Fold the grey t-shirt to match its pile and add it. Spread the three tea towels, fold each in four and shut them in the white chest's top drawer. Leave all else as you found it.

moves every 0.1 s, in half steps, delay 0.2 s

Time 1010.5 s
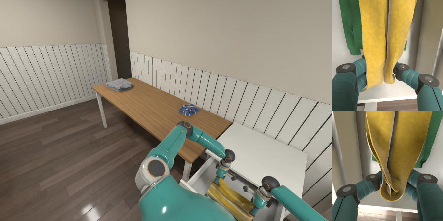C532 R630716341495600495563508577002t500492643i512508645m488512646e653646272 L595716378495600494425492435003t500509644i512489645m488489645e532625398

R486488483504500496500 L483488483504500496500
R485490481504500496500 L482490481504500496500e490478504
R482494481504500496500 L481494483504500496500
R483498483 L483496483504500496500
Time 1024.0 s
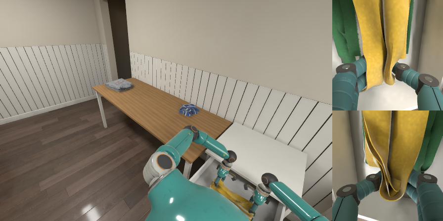C532 R636728347482597482561526575001t500492643i512508645m488512646e653654285 L599728382482597481427474437003t500509644i512490645m488489645e544636400

R508512506 L507512507499500501500
L504504504499500501500
hold
R500500500
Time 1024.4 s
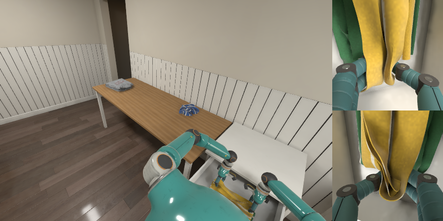C532 R637731349480596480560528575001t500492643i512508645m488512646e651655288 L600731384480596480427472438003t500509644i512490645m488489645e546639398

hold
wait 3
R499498501 L499496501
hold
R500498500499500501500 L501498501
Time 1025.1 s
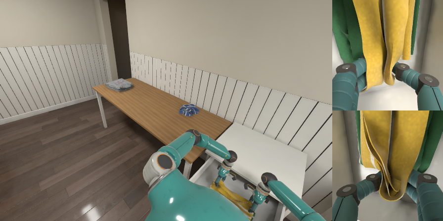C532 R637731349480596480560528575001t500492643i512508645m488512646e651655288 L601731384480596479427471438003t500509644i512490645m488489645e546639398

hold
hold
hold
R503504503 L501504501
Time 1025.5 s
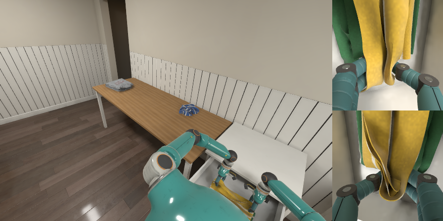C532 R637731349480596479560529575001t500492643i512508645m488512646e651655288 L601730384480596479427471438003t500509644i512490645m488489645e546639398

R506508506 L504508504
R508512509 L508514509499500501500
R510514510 L510516510
R510518510499500501500 L510518510499498501500
R510518510 L510518510
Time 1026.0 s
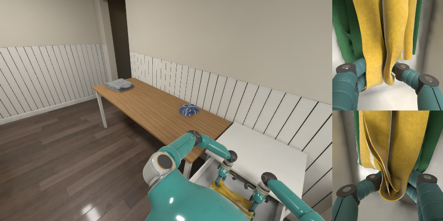C532 R639733350480596479560529575001t500492643i512508645m488512646e649655291 L602732386479596479427471438003t500509644i512490645m488489645e548642396

R510518510 L511520512499500501500
R511518512500500500500 L510520510
R510518510 L511520509
R510518510 L510518510
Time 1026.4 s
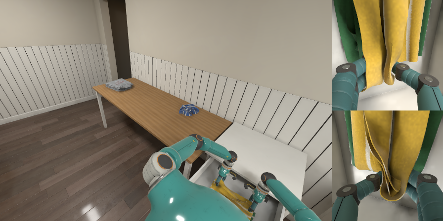C532 R640736352479595478560530574001t500492643i512508645m488512646e646656294 L604736388479595478428469438003t500509644i512490645m488489645e551645393

R510518510 L508518509
R508518509 L508520509
R507516507 L507516507
R504510504 L504510504
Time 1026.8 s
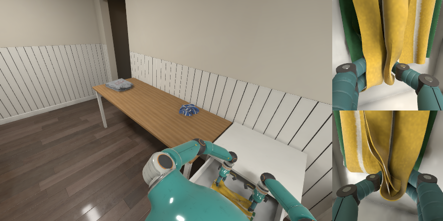C532 R643740354479595478560531574001t500492643i512508645m488512646e642658298 L606740389479595478428469438003t500509644i512490645m488489645e554649388

R501504501
hold
hold
hold
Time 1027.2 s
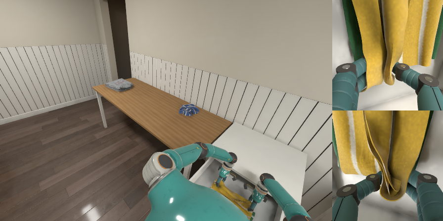C532 R644742355479595478560530574001t500492643i512508645m488512646e639658300 L607742390479595478428469438003t500509644i512490645m488489645e556651385

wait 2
R501500501501502499500t500508497i500494498m500492497 L501500501501498499500t500491497i500507498m500506498
R501502501501506496500t500500499i500500499m500497499 L501502501506496497500t500499500i500501500m500501500
R501502501504508493500t500492502i500507501m500503501 L501502504507494496500t500507501i500495501m500495501
R501502501504508490500i500506501 L503502503509492494500i500496501m500497501
R506502503507508487500t500489502i500510501m500507501 L503502506511490492500t500510501i500492501m500493501
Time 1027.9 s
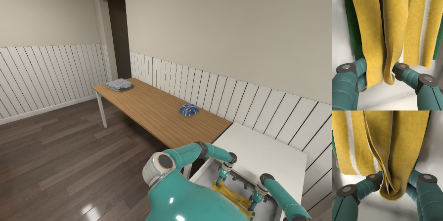C532 R644743355480596480562528573003t500491643i512509645m488512646e641659298 L607743391480596480429472436004t500510645i512489646m488488646e555650387

R504504504510508487500t500495501i500504501m500503500e523494478 L504502504513492490500t500505501i500497501m500497501
R504502504513506487500t500496500i500504500m500504500 L506500506514496489500t500504500i500496500m500496500
R504500504513502487500 L507500504513498487500
R506502506513500487500 L506502506513500487500t500501500
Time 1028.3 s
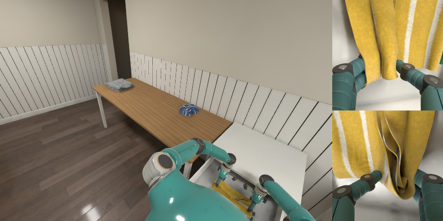C532 R645743356488598487569518571019t500481646i512518647m488517647e646658294 L608743392488598487431482429019t500519646i512483647m488483647e551647392

R507502507513500487500t500499500i500501500 L506502506513500487500t500501500m500498500
R507502507513500487500i500501500m500501500 L507500507513500487500i500499500e493478513
R508502506513500487500 L507500507513500487500
R507502507512500489500 L507500507512500489500
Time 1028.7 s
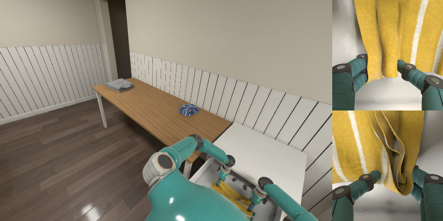C532 R646743358497600497570504571022t500480645i512519646m488519647e649658289 L610744393497600497431496428023t500520645i512481647m488481646e549643395

R507502507510500490500 L506502509510500490500
R507502507509500492500 L506502509509500492500
R507502507507500493500 L507502507507500493500
R508500506507500493500 L508500506507500493500
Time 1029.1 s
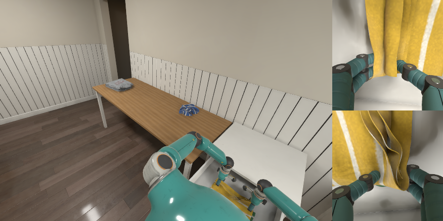C532 R648744360505600505570493571023t500479645i512520646m488520647e650658287 L611744395505600506431508428023t500521645i512480647m488480647e548641396

R508502506507500493500 L507500507507500493500
R507502507507500493500 L508502509507500493500
R507502507507500493500 L508502509507500493500
R508500509507500493500 L507500507507500493500
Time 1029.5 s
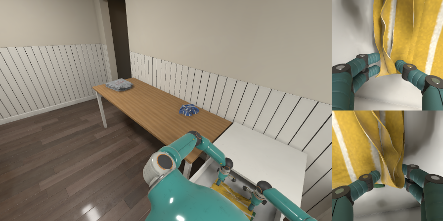C532 R650744361510599511569485570023t500479645i512520646m488520647e651658285 L613744397510599511431515429024t500521645i512480647m488480647e548641397

R508500509507500493500 L507500507507500493500
R507500507507500493500 L507502507507500493500
R507500507507498493500 L507502507507500493500
R507500507507498493500 L507500507507500493500
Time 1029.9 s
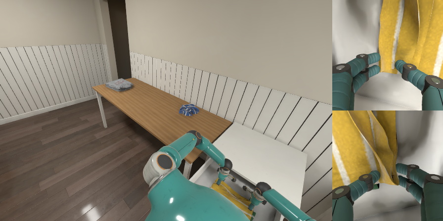C532 R652744363516598516569478569023t500479645i512520646m488520647e651659285 L615744399516597516432523430024t500521645i512480647m488480647e548640397

R507500507509500492500 L507500507509500492500
R507500507509500492500 L507500507509500492500
R507500507509500492500 L507500507509500492500
R507500507506500492500 L507500507507500493500
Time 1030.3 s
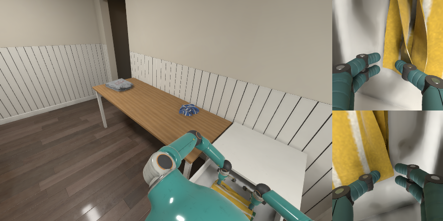C532 R653744365521595522567470568023t500479645i512520646m488520647e652659283 L616744401521595522434531431024t500521645i512480647m488480647e548640397

R507500507506500492500 L507500507507500493500
R507500507509500492500 L507500507509500492500
R507500507509500492500 L507500507509500492500
R507500507507500493500 L506498506507500493500
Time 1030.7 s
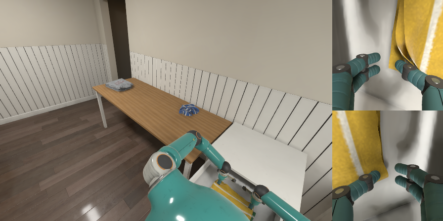C532 R655744367527593527565462566023t500479645i512520646m488520647e651660283 L618744402527592527436538434024t500521645i512480647m488480647e547640397

R506498506506500494500 L506498506506500494500
R503500503e503496500
Re501494501
hold
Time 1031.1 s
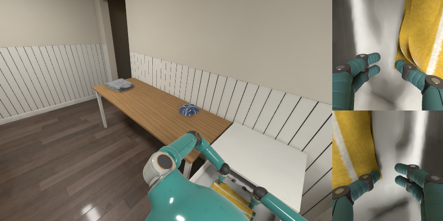C532 R656744368531590531563456564023t500479645i512520646m488520647e652660282 L619744404531590532438544435024t500521645i512480647m488480647e547641397

hold
hold
hold
hold
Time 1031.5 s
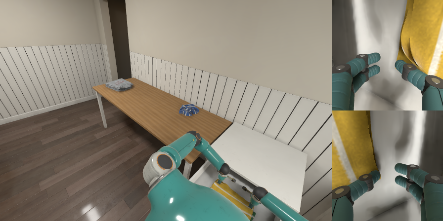C532 R656744368531590531563456564023t500479645i512520646m488520647e651660283 L620744404531590532438544436024t500521645i512480647m488480647e547641397

R500498500 L500498500
R500494500501500499500 L500494500501500499500
R499490499 L499490499
R497488497501500499500 L499488499
R497488497 L499488499503500500500
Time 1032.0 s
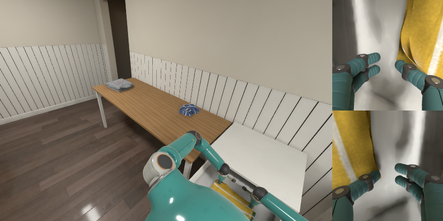C532 R656743368532589532562455564023t500479645i512520646m488520647e652660282 L619743404532589532438545436024t500521645i512480647m488480647e547640397

R497490497501500499500 L497490497
R497490497 L497490497501500499500
R497490497 L497490497
R499488499501500499500 L497490497
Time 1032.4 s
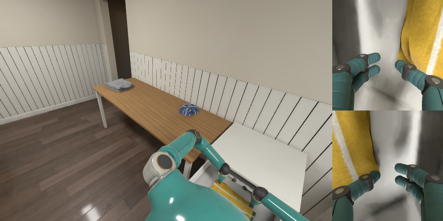C532 R656740367532589533562454564023t500479645i512520646m488520647e653659281 L619740403532589533438546436024t500521645i512480647m488480647e546639398

R499490499 L497490497
R497490497 L497488497
R496490496500500503500 L497488497
R496490496 L496490496499500501500
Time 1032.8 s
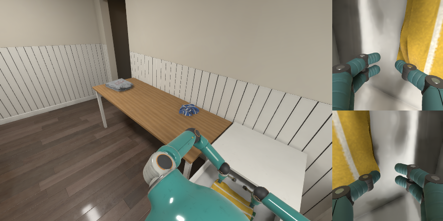C532 R655738367533588533562453563023t500479645i512520646m488520647e654658280 L618738402532589533438547436024t500521645i512480647m488480647e545637399

R496490496497500503500 L496492496497500503500
R496490496 L496492496497500503500
R496490496497500503500 L496490496497500503500
R496492496 L496490496
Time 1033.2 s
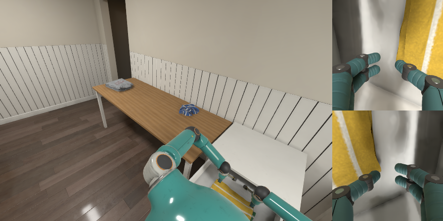C532 R654736366531589532563455564023t500479645i512520646m488520647e655657279 L617736402531589532438545436024t500521645i512480647m488480647e545635400

R496490496499500501500 L496490496499500501500
R494492494497500503500 L496492496497500503500
R494492494 L494490494
R496492496497500503500 L494492494497500503500
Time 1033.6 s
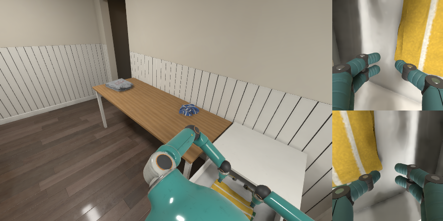C532 R653734365530590531563457564023t500479645i512520646m488520647e656656279 L617734401530590531437543435024t500521645i512480647m488480647e545633400

R496490496 L494492494
R496490496499500501500 L496492496497500503500e503486500
R494492494497500503500 L494492494
R494492494 L496490493499500501500
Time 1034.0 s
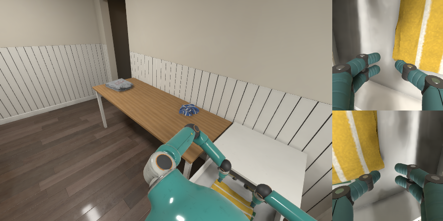C532 R652732364528591529564459565023t500479645i512520646m488520647e657654278 L615732399528591529436540434024t500521645i512480647m488480647e544630401

R494492494499500501500 L494492494497500503500
R494492494497500503500 L496492496
R494490497 L496492496499500501500
R494490497499500501500 L496490496497500503500
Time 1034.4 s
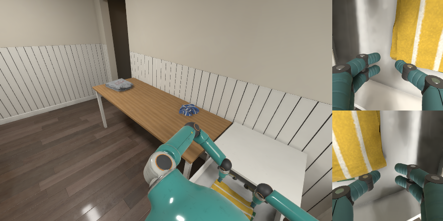C532 R651731362527592528564461566023t500479645i512520646m488520647e657654278 L614730398527592528436539434024t500521645i512480647m488480647e544629401

R494492494497500503500e504488501 L494490494
R496492493 L494490494499500501500
R496492496497500503500 L494492494497500503500
R496492496497500503500 L496492496
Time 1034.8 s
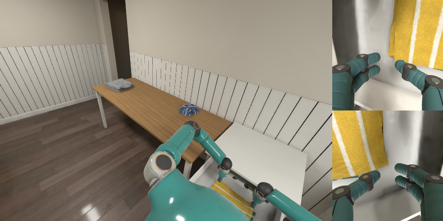C532 R650728361525593526565463567023t500479645i512520646m488520647e658651278 L613728397525593527435537433024t500521645i512480647m488480647e543626402

R496490496497500503500 L496492496497500503500
R497490494497500503500 L496490496497500503500
R496490496497500503500 L496490496496500504500
R496490496497500503500 L494490497
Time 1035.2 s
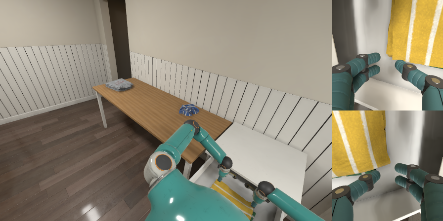C532 R649726360523594524566466567023t500479645i512520646m488520647e659650277 L612726396524594524434534432024t500521645i512480647m488480647e543625402

R494492494497500503500 L494490497497500503500
R496492493496500504500 L494490497497500503500
R499490493 L494492497496500504500
R500490494497500503500 L494492497
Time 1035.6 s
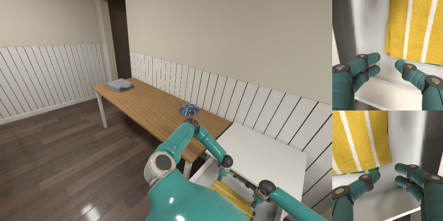C532 R648724359521595522566470568023t500479645i512520646m488520647e659649277 L611724395521595522434531432024t500521645i512480647m488480647e542623403

R499490496496500504500 L494490497497500503500
R499490496496500504500 L494490497496500504500
R499490493497500503500 L494490500496500504500
R499492493497500503500 L494490500497500503500
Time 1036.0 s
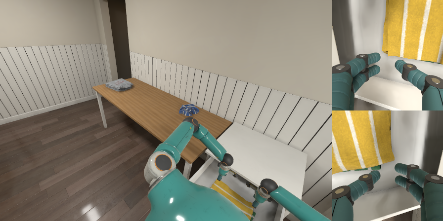C532 R647722358519596519567473569023t500479645i512520646m488520647e660647277 L609722394519596519433527431024t500521645i512480647m488480647e541621403

R499490493496500504500 L493490498497500503500
R500490494 L493492498497500503500
R500492494497500503500 L494492500496500504500
R499492493496500504500 L494492500
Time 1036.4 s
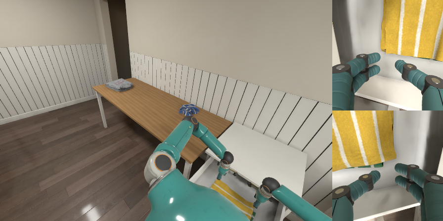C532 R647720356516597517568476570023t500479645i512520646m488520647e661646276 L608720394517597517432524430024t500521645i512480647m488480647e540620404

R500490492 L493490501497500503500
R500490492497500503500 L492490500496500504500
R500492494497500503500 L493490498
R500492494496500504500 L494492500497500503500
